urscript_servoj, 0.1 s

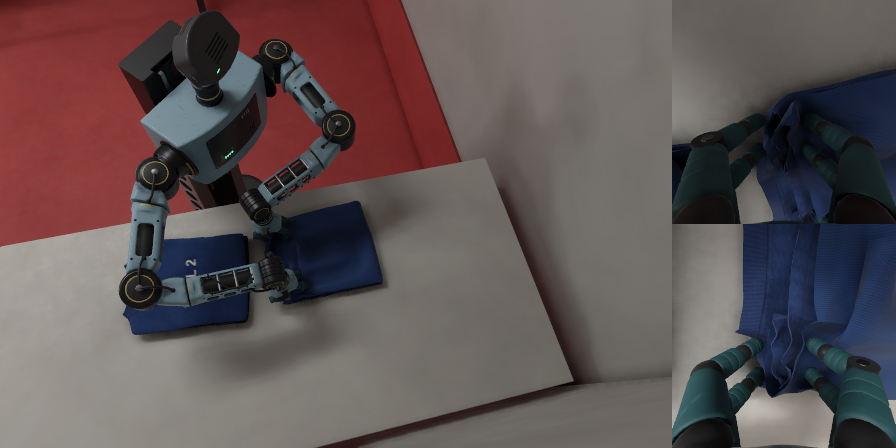R joints 76 61 -90 113 80 -72 -8, 446 -213 20, 8 13 -99, 49 86 15, 43, tips 19 -29 131, 19 31 131, -19 31 131, -19 -29 131. L joints 85 -7 -102 99 -102 87 147, 302 -97 20, 13 11 -99, 77 62 17, 40, tips 19 28 132, 19 -28 131, -19 -28 131, -19 30 131. Torso joints 639. Base. Camera 700 -439 1362, -18 33 -93, 81 58 5
servoj([1.3321, 1.0676, -1.5768, 1.9721, 1.3958, -1.2645, -0.1315]) # right
rq_move(156) # right
set_thumb([0.019, -0.029, 0.131]) # right
set_index([0.019, 0.031, 0.131]) # right
set_middle([-0.019, 0.031, 0.131]) # right
set_ring([-0.019, -0.029, 0.131]) # right
servoj([1.4812, -0.1295, -1.7863, 1.7318, -1.7828, 1.5261, 2.5715]) # left
rq_move(165) # left
set_thumb([0.019, 0.028, 0.132]) # left
set_index([0.019, -0.028, 0.131]) # left
set_middle([-0.019, -0.028, 0.131]) # left
set_ring([-0.019, 0.030, 0.131]) # left
set_torso([0.639])
set_base([0.000, 0.000, 0.0000])

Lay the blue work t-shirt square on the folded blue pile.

servoj([1.3238, 1.0721, -1.5719, 1.9710, 1.3971, -1.2353, -0.1382]) # right
rq_move(177) # right
set_thumb([0.019, -0.024, 0.131]) # right
set_index([0.019, 0.026, 0.131]) # right
set_middle([-0.019, 0.026, 0.131]) # right
set_ring([-0.019, -0.024, 0.131]) # right
servoj([1.4890, -0.1315, -1.7988, 1.7392, -1.7976, 1.5316, 2.5843]) # left
rq_move(188) # left
set_thumb([0.019, 0.022, 0.132]) # left
set_index([0.019, -0.023, 0.131]) # left
set_middle([-0.019, -0.023, 0.131]) # left
set_ring([-0.019, 0.025, 0.131]) # left
set_base([0.000, 0.000, 0.0002])
